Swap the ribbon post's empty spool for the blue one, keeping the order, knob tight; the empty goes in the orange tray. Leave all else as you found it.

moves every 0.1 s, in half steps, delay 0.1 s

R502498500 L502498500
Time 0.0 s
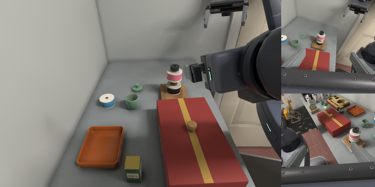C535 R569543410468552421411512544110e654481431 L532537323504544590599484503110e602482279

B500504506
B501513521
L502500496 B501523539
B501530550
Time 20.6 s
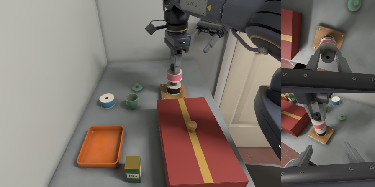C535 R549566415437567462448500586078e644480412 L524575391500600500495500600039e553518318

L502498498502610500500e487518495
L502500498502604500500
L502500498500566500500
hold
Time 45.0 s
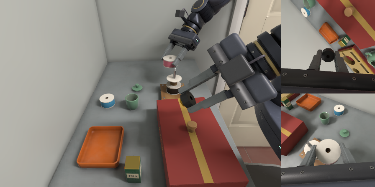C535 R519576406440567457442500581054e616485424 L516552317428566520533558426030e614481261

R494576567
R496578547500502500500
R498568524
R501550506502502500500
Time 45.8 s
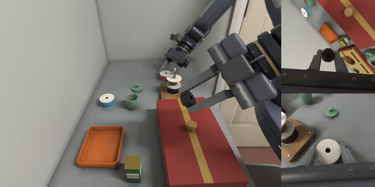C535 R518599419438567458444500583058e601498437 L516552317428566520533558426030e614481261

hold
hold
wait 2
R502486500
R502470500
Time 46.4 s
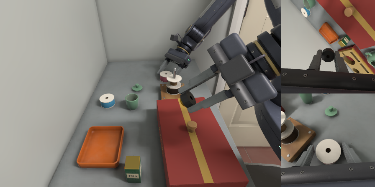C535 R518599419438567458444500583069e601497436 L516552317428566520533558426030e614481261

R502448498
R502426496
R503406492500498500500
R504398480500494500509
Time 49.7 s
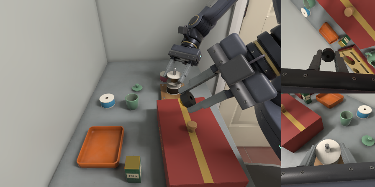C535 R522582388449564442425500566055e607489427 L516552317428566520533558426030e614481261

R495406492
R473438468500504500500
R447476447500510500500
R431506432500512500500
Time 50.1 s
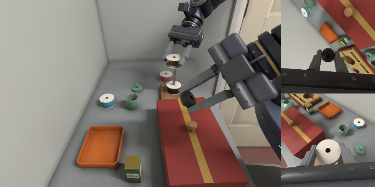C535 R519565385449564443425500567055e614485422 L516552317428566520533558426030e614481261

R431522428500512500500
R431530428500512500500
R431530430500514502500
R431530430500514502500
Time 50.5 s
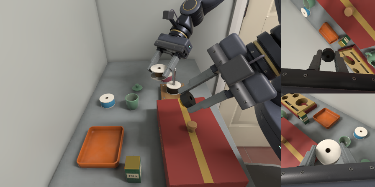C535 R502570369444564448432500573055e595489416 L516552317428566519533558426030e614481261

R431530430500514502500
R431530430500514500500
R431532430500514500500
R431532430500514502500
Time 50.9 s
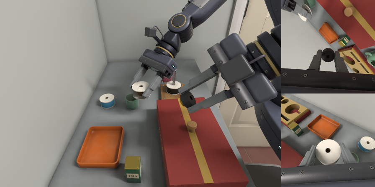C535 R488575355439564453439500579055e584493407 L516552317428566519533558426030e614481261

R431532432500512502500
R431530432500512500500
R431530432500514500500
R440528439500512502500
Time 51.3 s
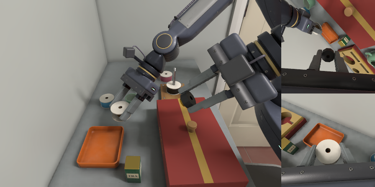C535 R473582340435564459446500584055e572500388 L516552317428566519533558426030e614481261

R449522451500510502500
R463516465500508500500
R480510480
R491504493500502502500
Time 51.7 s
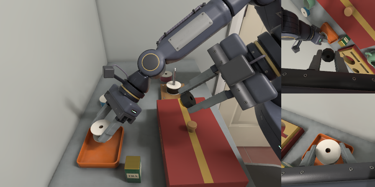C535 R461587328432564464453500588055e566511367 L516552317428566520533558426030e614481261

hold
hold
hold
hold
R504510502
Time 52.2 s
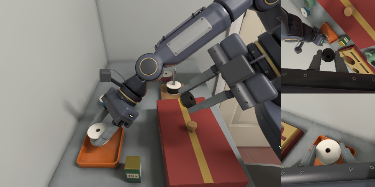C535 R460588328432564464453500589055e566511367 L516552317428566520533558426030e614481261

R504524504500502500500
R502538504
R502544502
R504536502
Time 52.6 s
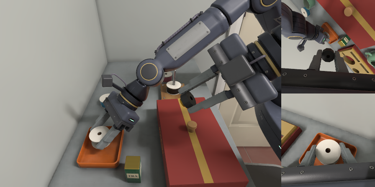C535 R460593328431564465454500589055e564513368 L516552317428566520533558426030e614481261

R502524502500500500511
R502508500
hold
hold
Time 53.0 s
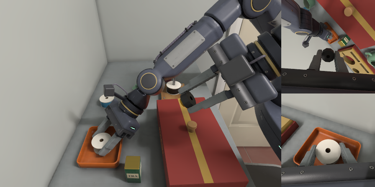C535 R460599328431564465454500589055e561516370 L516552317428566520533558426030e614481261

hold
hold
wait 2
R502486502
R502474502
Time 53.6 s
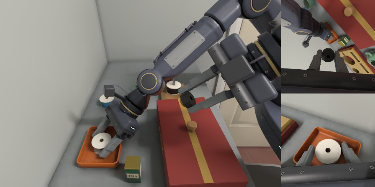C535 R460599328432564465454500589066e562516370 L516552317428566520533558426030e614481261

R501452506500498500500
R502440516500494500512
R498448546500484500500
R498472579500472500500
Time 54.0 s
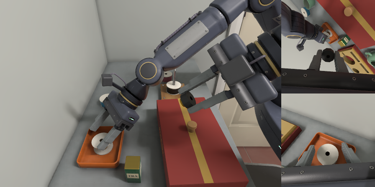C535 R461588330433564462451500587066e564510374 L516552317428566520533559426030e614481261

R495490595498468500500
R496498601498466500500
R499502597500464500500
R499502599500464500500
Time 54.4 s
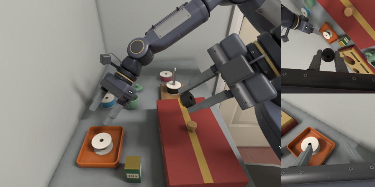C535 R459587348442564449434500575078e561513392 L516552317428566520533558426030e614481261

R498504601498466500500
R497506599498466500500
R500504584500470500500
R501502572500474500500
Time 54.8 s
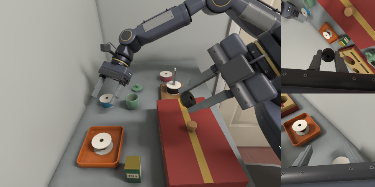C535 R459588369457564436417500556078e557523407 L516552317428566520533558426030e614481261

R501502548500482500500
R501502530500488500500
R503500514
hold
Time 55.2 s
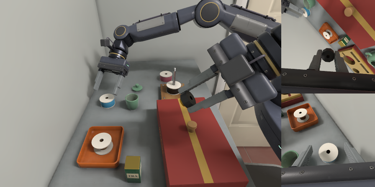C535 R458589381467564431410500543078e554534412 L516552317428566520533558426030e614481261

hold
hold
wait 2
R502496498
hold
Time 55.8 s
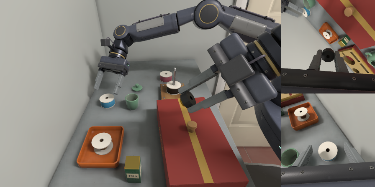C535 R459589381467564430410500543078e554534412 L516552317428566520533558426030e614481261

hold
hold
R499508494
R499520488
R498536482
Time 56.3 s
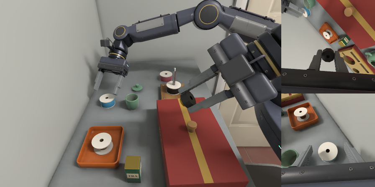C535 R458591380467564430410500543078e553535411 L516552317428566520533558426030e614481261

R496546482
R499544488
R502528496
R502510500
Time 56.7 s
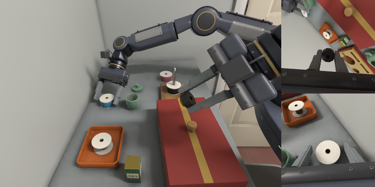C535 R457599378467564430409500542078e552539410 L516552317428566520533558426030e614481261

R502502500
hold
R502498500500500500475
hold
hold
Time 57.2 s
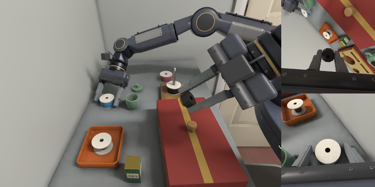C535 R457600378467564430410500543078e552540410 L516552317428566520533558426030e614481261

hold
hold
hold
hold
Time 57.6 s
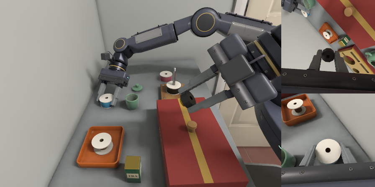C535 R457600378467564430410500543055e552540410 L516552317428566520533558426030e614481261

R502498500500500500496
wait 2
R502488500
R504474500
R510454501
R520438502502502500500
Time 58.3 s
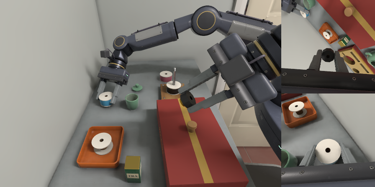C535 R458595378467564430410500543055e553537411 L516552317428566520533558426030e614481261

R541432506502506500500
R563432510500508500500
R582440512500508500500
R590454513500508500500
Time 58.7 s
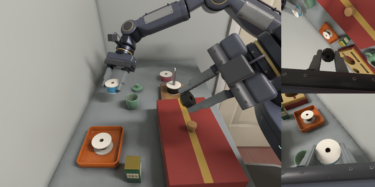C535 R470581380463564433412500548055e565515415 L516552317428566520533558426030e614481261

R594462513500510498500
R592464515500510498500
R594462515500510500500
R596462515500510500500
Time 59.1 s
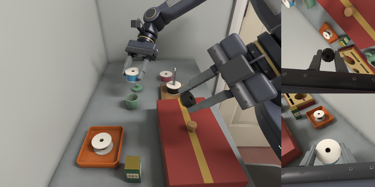C535 R489573383458564436416499555055e583498420 L516552317428566520533558426030e614481261

R592464515500510498500
R590464515500510498500
R592464515500510498500
R590468513500510498500
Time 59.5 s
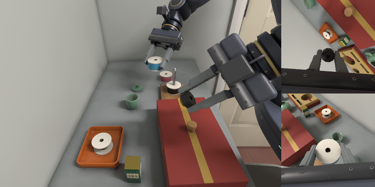C535 R509565386453564440421500562055e604487421 L516552317428566520533558426030e614481261

R575490511500508500500
R555514509500506500500
R531526505
R512524501
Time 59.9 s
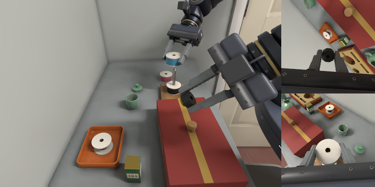C535 R521566388450564442424500565055e615484420 L516552317428566520533558426030e614481261

hold
R502502500
hold
hold
hold
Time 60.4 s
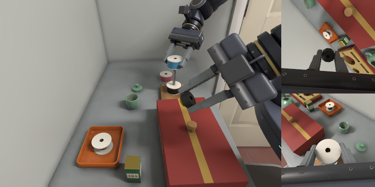C535 R522568388450564442424500565055e614484421 L516552317428566520533558426030e614481261

R502504498
R502508496
R502510496
R502510498
R502510500
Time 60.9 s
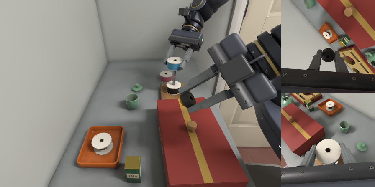C535 R522570388450564442424500565055e613485421 L516552317428566520533558426030e614481261

R502508500
R502504500
hold
hold
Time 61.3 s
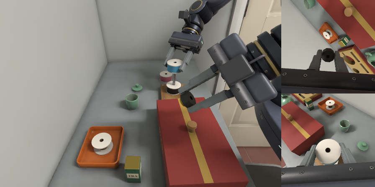C535 R522572388450564442424500565055e612485421 L516552317428566520533558426030e614481261

R502508500
R502520500
R502540500
R502554500
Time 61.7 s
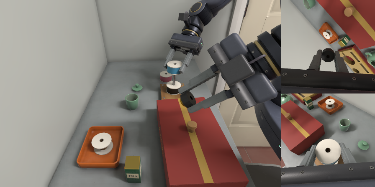C535 R522575388450564442424500565055e609486423 L516552317428566520533558426030e614481261

R502556500
R502546500
R502532500
R502520500500500500514
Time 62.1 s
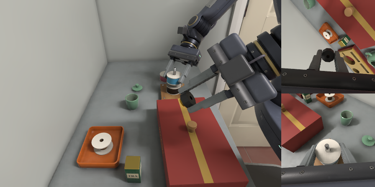C535 R522585388450564442424500565055e603489425 L516552317428566520533558426030e614481261

hold
hold
hold
hold
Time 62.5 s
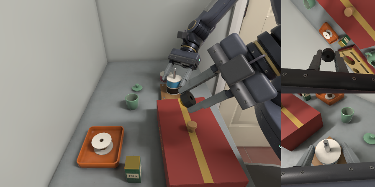C535 R522588388450564442424500565069e601491426 L516552317428566520533558426030e614481261

hold
R502488500
R502472500
R502446502500502500500
R501426510500504500509
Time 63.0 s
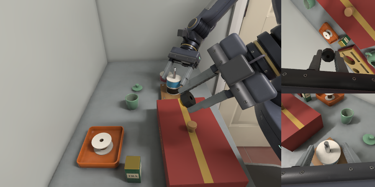C535 R522584388450564442424500565069e606488424 L516552317428566520533558426030e614481261

R499422534500514500500
R498436560502526500500
R498472579502534498500
R498508587502536498500
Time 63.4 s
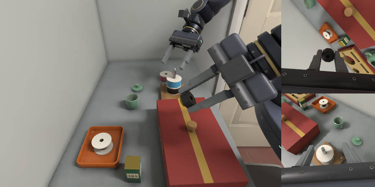C535 R521571395444565448432500573069e615484421 L516552317428566520533558426030e614481261

R499534593502538498500
R500546586502536500500
R501560568502528500500
R500568546502520498500
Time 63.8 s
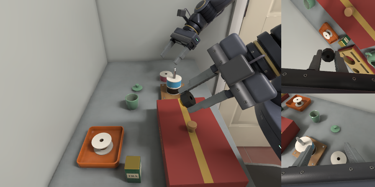C535 R521578416432566467456500590078e615485424 L516552317428566520533558426030e614481261

R502556522
R503534506500504500500
R502514500
hold
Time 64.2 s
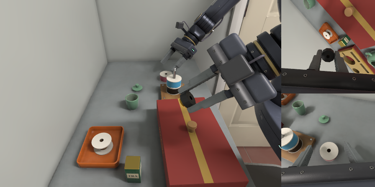C535 R521588421431567472463500593078e610489428 L516552317428566520533558426030e614481261

hold
hold
R496508496
R489520495
R485536493
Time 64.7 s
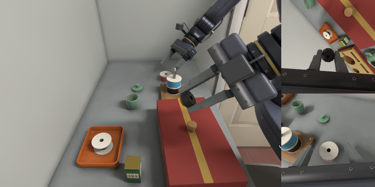C535 R520590420431567472462500593078e607490429 L516552317428566520533558426030e614481261

R483546494500498502500
R489540495
R498528498
R502512498
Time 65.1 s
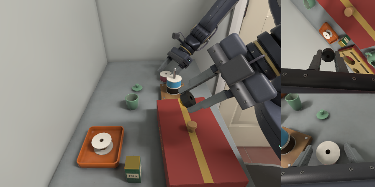C535 R517599419431566471462500592078e601495433 L516552317428566520533558426030e614481261

hold
hold
R502498500502502500474
hold
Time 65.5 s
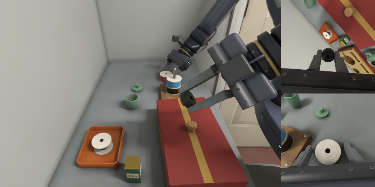C535 R517600419431566472462500592078e601495433 L516552317428566520533558426030e614481261

R502498500500500500500
hold
hold
hold
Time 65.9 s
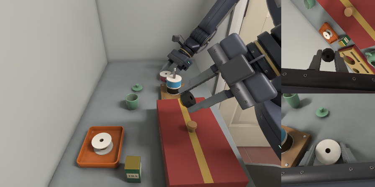C535 R517600419431566472462499593055e601495433 L516552317428566520533558426030e614481261

hold
R502498500500500500496
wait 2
R502486498
R502472498
R503452494
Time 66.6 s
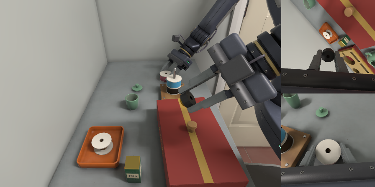C535 R517598419431566472462500593055e602494432 L516552317428566520533558426030e614481261

R503432488500496500500
R505416473500492500500
R506410457500490500500
R510414439500486500500
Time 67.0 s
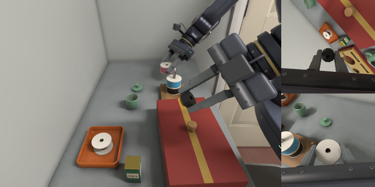C535 R517586417431566470460499591055e609488426 L516552317428566519533558426030e614481261

R511424427500482500500
R512434418500480500500
R514444414500480500500
R515470422498482500500
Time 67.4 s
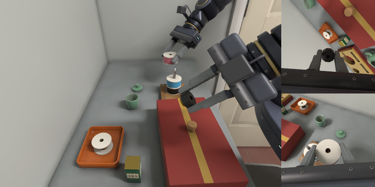C535 R519569402436567462449499586055e619483419 L516552317428566520533558426030e614481261

R512494437498484500500
R507512463
R503520486500496500500
R502514500
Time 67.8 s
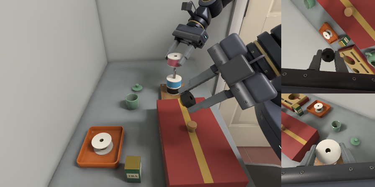C535 R521567388440566455440499580055e619482419 L516552317428566520533558426030e614481261

hold
hold
hold
hold
R502504500
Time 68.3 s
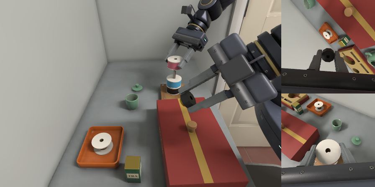C535 R521568388440566455439500579055e619482419 L516552317428566520533558426030e614481261

R500508500
R500510500500502500500
R500510500
R502510498500500500500
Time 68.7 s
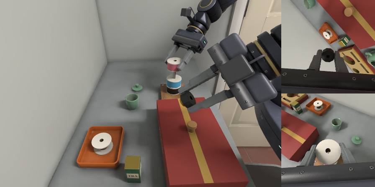C535 R521570388440567455440500580055e618483419 L516552317428566520533558426030e614481261

R502506500
R502502500
hold
hold
R502500500
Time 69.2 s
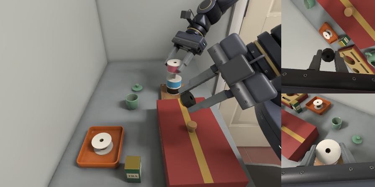C535 R521572388440567455440500580055e616483419 L516552317428566520533558426030e614481261

R502508500
R502518500
R502528500
R502534500
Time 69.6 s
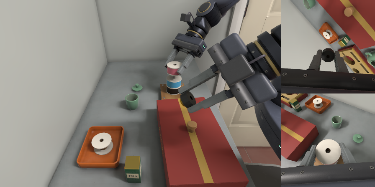C535 R521575388440567455440500580055e615484420 L516552317428566520533558426030e614481261

R502528500
R502518500500500500514
R502508500
R502502500
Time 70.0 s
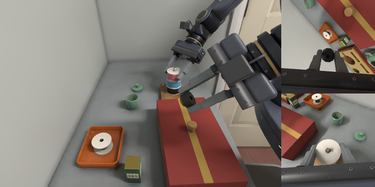C535 R521580388440567455440500580055e611485422 L516552317428566520533558426030e614481261

hold
hold
hold
R502488500 L503500510500502496500
R504472500500500500509 L504502526497502492500
